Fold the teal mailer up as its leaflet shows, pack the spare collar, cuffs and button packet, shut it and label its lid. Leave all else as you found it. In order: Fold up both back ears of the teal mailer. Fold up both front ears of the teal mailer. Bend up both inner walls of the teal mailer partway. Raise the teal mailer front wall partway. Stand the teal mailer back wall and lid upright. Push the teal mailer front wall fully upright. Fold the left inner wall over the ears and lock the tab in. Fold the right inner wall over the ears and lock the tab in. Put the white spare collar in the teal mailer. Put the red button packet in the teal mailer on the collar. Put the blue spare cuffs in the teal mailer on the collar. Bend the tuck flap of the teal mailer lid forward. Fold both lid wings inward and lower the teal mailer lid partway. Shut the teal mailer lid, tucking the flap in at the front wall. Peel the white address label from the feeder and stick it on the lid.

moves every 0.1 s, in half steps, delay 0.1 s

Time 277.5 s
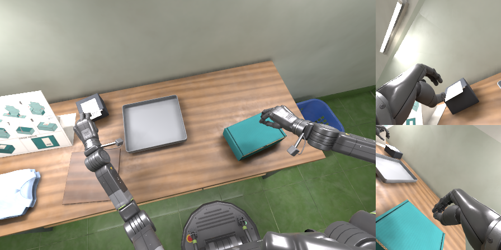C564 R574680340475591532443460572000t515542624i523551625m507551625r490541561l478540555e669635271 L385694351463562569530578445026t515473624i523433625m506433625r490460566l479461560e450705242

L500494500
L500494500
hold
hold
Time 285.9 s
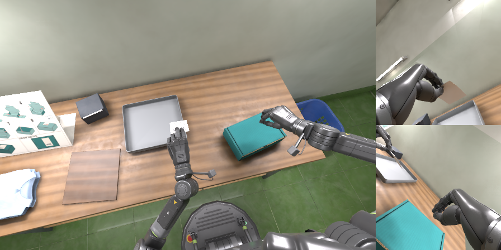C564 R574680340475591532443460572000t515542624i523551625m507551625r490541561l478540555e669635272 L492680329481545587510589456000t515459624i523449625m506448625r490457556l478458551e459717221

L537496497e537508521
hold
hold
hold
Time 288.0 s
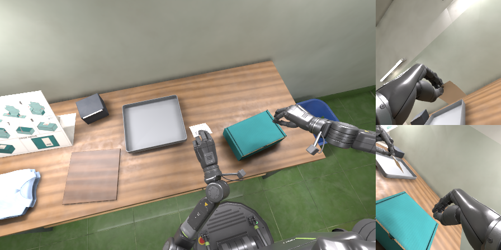C564 R592680341473591530439459568000t515542624i523551625m507551625r490541561l478540555e694635279 L516680325475547585513588455000t515459624i523449625m506448625r490457556l478458551e492718218

B482436522
B482437522
Lt500492497i499505498m500505497 B482437521
B483440520
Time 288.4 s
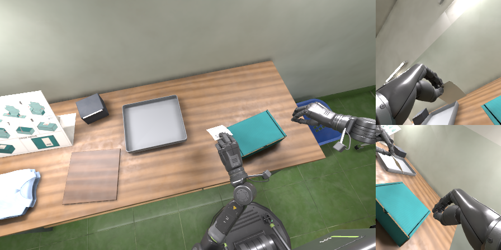C564 R612680343471591529435459564000t515542624i523551625m507551625r490541561l478540555e717635287 L536680323470547583516588456000t515459624i523449625m506448625r490457556l478458551e519718213

B484444519
B486451517
B488458514
B491467511
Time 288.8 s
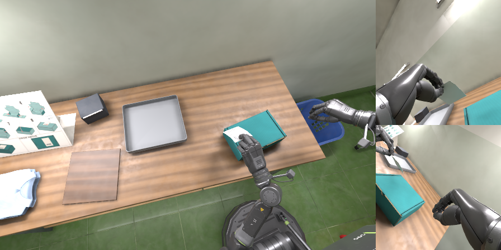C564 R628680345469591527432459561000t515542624i523551625m507551625r490541561l478540555e735634295 L554680321465547581518588457000t515460624i523449625m506448624r490457556l478458551e541718211

B493477508
B496486505
hold
hold
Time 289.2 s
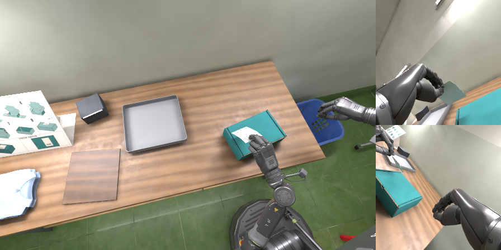C564 R635680346469591526431459560000t515542624i523551625m507551625r490541561l478540555e741634298 L561680321464547580519588457000t515460624i523449625m506448624r490457556l478458551e548718211

hold
hold
hold
hold
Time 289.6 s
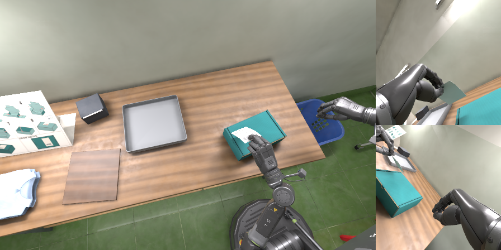C564 R634680346469591526431459560000t515542624i523551625m507551625r490541561l478540555e741635297 L560680321464547580519588457000t515460624i523449625m506448624r490457556l478458551e548718211

hold
hold
hold
hold
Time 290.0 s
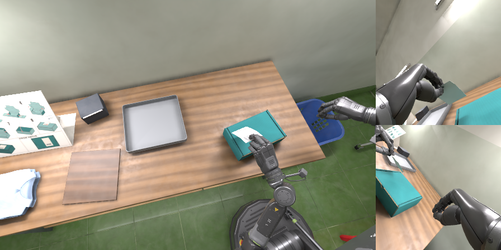C564 R634680347469591526431459560000t515542624i523551625m507551625r490541561l478540555e741635297 L560680321464547580519588457000t515460624i523449625m506448624r490457556l478458551e548718211

hold
R476508518499488498500 L520504523
R452518536498476497500 L542510545e537504546
R438526549497468495500e436468561 L556516558e527496560
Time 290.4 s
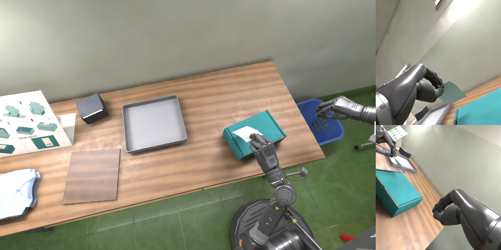C564 R630682349468592523426461554000t515542624i523551625m507551625r490541561l478540555e737632302 L564681325464547581519588457000t515460624i523449625m506448624r490457556l478458551e552719215

R438526549497468495500e432470559 L552518551e517492555
R445520540498472497500e436474550 L543514535e519494538
R452514534501476497500e443484541 L538512522
R459512533501480497500e452508536 L534512515e528502517
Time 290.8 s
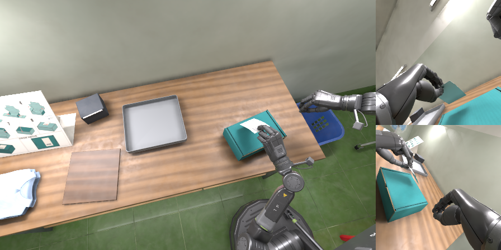C564 R619687358467593515415464539000t515542624i523551625m507551625r490541561l478540555e723627312 L573685334463547580519588457000t515460624i523449625m506448624r490457556l478458551e556717224

R452516536501476497500e453550538 L541516516
R448522538498474497500 L542520518
R462510526499480498500 L530508513
hold
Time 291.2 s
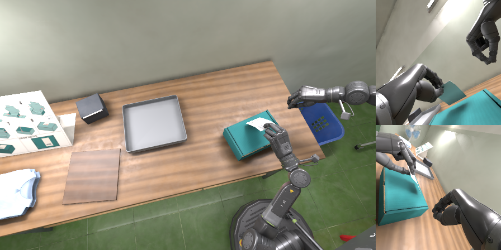C564 R610690365467594509410466526000t515542624i523551625m507551625r490541561l478540555e714637319 L581688337464547580519588457000t515460624i523449625m506448624r490457556l478458551e562718227

hold
hold
hold
hold
